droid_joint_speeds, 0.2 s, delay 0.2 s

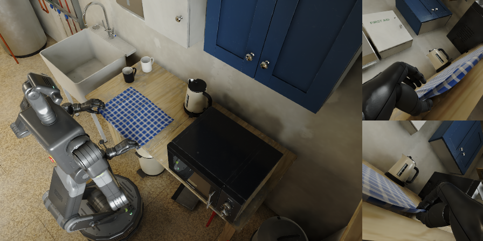R joints -1 22 -72 108 -83 -94 94, 310 -111 873, 73 -29 -61, 57 -23 79, 0, tips 15 39 125, 21 50 126, 4 48 126, -13 47 122, -27 86 110. L joints -30 30 10 101 140 -46 -113, 330 262 881, 63 -53 -57, -44 37 -82, 37, tips 15 -20 125, 21 -72 125, 4 -73 125, -12 -73 122, -28 -74 109. Torso joints 379. Camera -132 -910 2261, 44 42 -80, 68 -73 0

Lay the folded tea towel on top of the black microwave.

[0.00, 0.00, 0.00, 0.00, 0.00, 0.00, 0.00, 1.00, 0.000, 0.000, 0.000, 0.000, 0.000, 0.000, 0.000, 0.000, 0.000, 0.000, 0.000, 0.000, 0.000, 0.000, 0.000, -0.01, -0.01, 0.01, -0.02, 0.01, -0.03, -0.01, 0.76, -0.004, -0.011, 0.000, 0.000, 0.016, 0.000, 0.000, 0.016, 0.000, 0.000, 0.009, -0.003, 0.000, 0.016, 0.000, 0.000]
